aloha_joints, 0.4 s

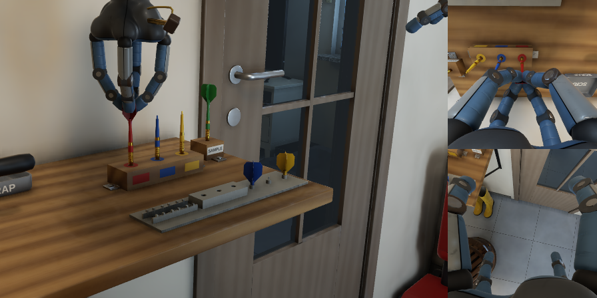R joints 39 -8 -13 117 30 -85 78, 590 -310 250, 56 31 -77, -5 -91 -41, 195, tips 0 -110 179, 109 0 179, 0 109 179, -109 0 179. L joints 31 29 -42 72 19 -94 -16, 719 291 150, 1 0 -100, -91 42 -1, 2, tips 0 11 178, 11 0 177, 0 -11 178, -11 0 177. Torso joints 741. Base. Camera -262 566 363, 87 -41 -28, -41 -91 4
[0.533, 0.507, -0.730, 1.252, 0.326, -1.633, -0.274, 0.01, 0.000, 0.011, 0.178, 0.011, 0.000, 0.177, 0.000, -0.011, 0.178, -0.011, 0.000, 0.177, 0.676, -0.138, -0.233, 2.043, 0.520, -1.480, 1.367, 1.00, 0.000, -0.110, 0.179, 0.109, 0.000, 0.179, 0.000, 0.109, 0.179, -0.109, 0.000, 0.179, 0.741, 0.000, 0.000, 0.000]

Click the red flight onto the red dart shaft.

[0.534, 0.502, -0.729, 1.258, 0.324, -1.640, -0.273, 0.00, 0.000, -0.007, 0.166, -0.015, 0.000, 0.159, 0.000, 0.017, 0.158, 0.016, 0.000, 0.159, 0.676, -0.138, -0.233, 2.047, 0.520, -1.483, 1.369, 1.00, 0.000, -0.110, 0.179, 0.109, 0.000, 0.179, 0.000, 0.109, 0.179, -0.109, 0.000, 0.179, 0.740, 0.000, 0.000, 0.000]
